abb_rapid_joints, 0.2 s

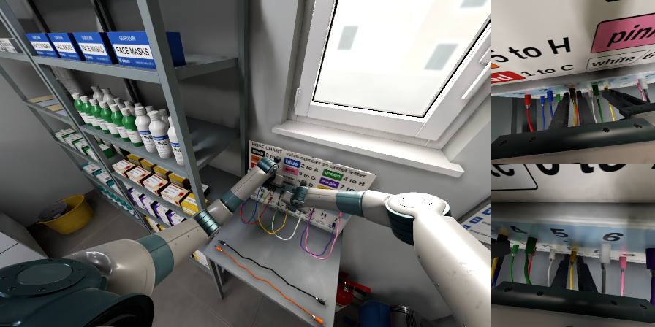R joints 77 6 -120 67 -122 41 -84, 756 17 918, 44 14 -89, -12 -97 -21, 18. L joints 40 9 -29 80 18 -88 19, 773 134 1004, 42 -6 -91, -13 -99 0, 18. Torso joints 934. Base. Camera 139 33 1672, 73 29 -62, 37 -93 0
T_ROB_R: MoveAbsJ [77.3,5.9,-120.5,66.7,-121.6,40.8,-84.2], vmax, fine, tool0;
T_ROB_R: g_MoveTo 18.5;
T_ROB_L: MoveAbsJ [40.4,8.8,-28.7,80.1,17.6,-88.2,19.4], vmax, fine, tool0;
T_ROB_L: g_MoveTo 18.2;
Set_torso [933.8];
Set_base [0.0,0.0,0.0];

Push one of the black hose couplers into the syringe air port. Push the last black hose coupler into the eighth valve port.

T_ROB_R: MoveAbsJ [80.4,8.7,-120.1,75.4,-124.3,44.4,-79.3], vmax, fine, tool0;
T_ROB_L: MoveAbsJ [40.1,9.2,-28.6,82.3,17.8,-89.9,19.8], vmax, fine, tool0;
Set_base [0.1,0.0,0.0];
